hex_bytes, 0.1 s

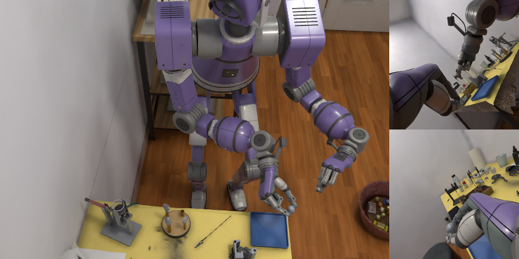R 281 1039 571, 67 39 -63, -68 0 -73, 9, tips 16 30 124, 16 63 126, 6 45 63, -10 43 55. L 404 1087 670, -40 64 -65, 55 74 39, 0, tips 14 -38 123, 19 -49 125, 6 -44 68, -10 -41 60. Base. Camera 1827, 0 76 65, 100 0 0

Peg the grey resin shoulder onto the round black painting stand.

800800800800800800FFF800800800800800800800800800800800800800800800800800800FFF8008008008008008008008008008008008007C17E6754
